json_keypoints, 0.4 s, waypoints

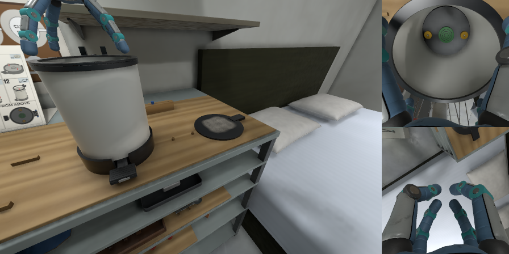R 424 -268 386, 21 1 -98, 69 -71 14, 21, tips 0 -17 123, 17 0 123, 0 17 123, -17 0 123. L 470 202 258, 0 1 -100, 95 -30 0, 126, tips 0 87 114, 87 0 114, 0 -86 114, -87 0 114. Base. Head 0 32. Camera 167 0 271, 85 0 -52, 0 -100 0
{"right": {"points": [399.3, -269.0, 503.7, 410.1, -253.6, 383.4, 438.3, -282.4, 389.1], "thumb": [0.0, -16.9, 123.2], "index": [17.3, 0.0, 122.9], "middle": [0.0, 17.2, 123.3], "ring": [-17.1, 0.0, 123.2]}, "left": {"points": [470.1, 200.8, 378.5, 540.1, 179.9, 258.4, 400.6, 223.6, 258.5], "thumb": [0.0, 87.3, 114.0], "index": [87.3, 0.0, 113.8], "middle": [0.0, -86.1, 114.5], "ring": [-87.0, 0.0, 113.9]}, "base": [0.0, 0.0, 0.000], "head": [0.000, 0.550]}

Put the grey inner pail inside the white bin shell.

{"right": {"points": [398.6, -268.9, 504.1, 409.4, -253.3, 383.8, 437.9, -282.5, 389.7], "thumb": [0.0, -17.5, 123.9], "index": [17.0, 0.0, 123.6], "middle": [0.0, 17.7, 123.5], "ring": [-16.8, 0.0, 123.4]}, "left": {"points": [433.4, 246.8, 401.5, 503.8, 234.1, 282.1, 365.5, 261.5, 280.9], "thumb": [0.0, 67.6, 122.8], "index": [67.4, 0.0, 123.3], "middle": [0.0, -64.3, 123.0], "ring": [-67.3, 0.0, 123.4]}}
